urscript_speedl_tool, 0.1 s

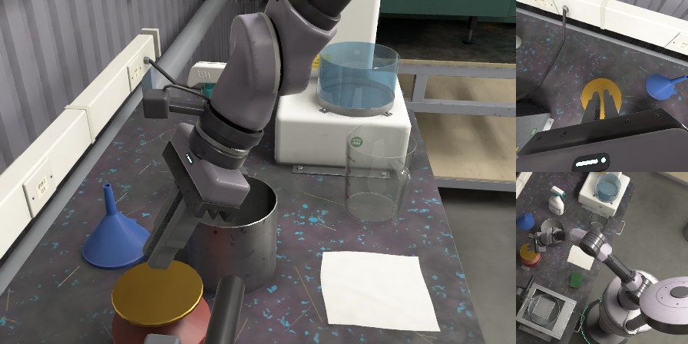R -114 407 471, -48 87 -10, -42 -13 90, 10. Camera 588, 0 53 85, 100 0 0

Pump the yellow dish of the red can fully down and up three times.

speedl(in_tool([0.008, 0.001, -0.156, 0.00, -0.03, 0.00]), a=5)
rq_move(162)
